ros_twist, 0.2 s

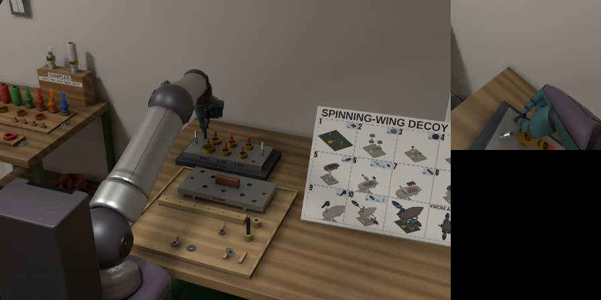R 836 119 82, 5 2 -100, 100 5 5, 2, tips 15 34 124, 16 57 125, 6 45 63, -10 42 56, -22 42 51. Base. Camera -688 -551 943, 81 32 -49, 36 -93 -1

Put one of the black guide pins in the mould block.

twist: {linear: {x: -0.013, y: -0.012, z: 0.084}, angular: {x: 0.00, y: 0.00, z: 0.00}}
gripper: {position: 0.010}
thumb: {thumb_x: -0.001, thumb_y: -0.035, thumb_z: 0.001}
index: {index_x: -0.005, index_y: 0.036, index_z: 0.001}
middle: {middle_x: 0.000, middle_y: 0.000, middle_z: 0.005}
ring: {ring_x: 0.001, ring_y: -0.005, ring_z: 0.006}
little: {little_x: 0.000, little_y: 0.000, little_z: 0.000}
cmd_vel: {linear: {x: 0.000, y: 0.000}, angular: {z: 0.00}}
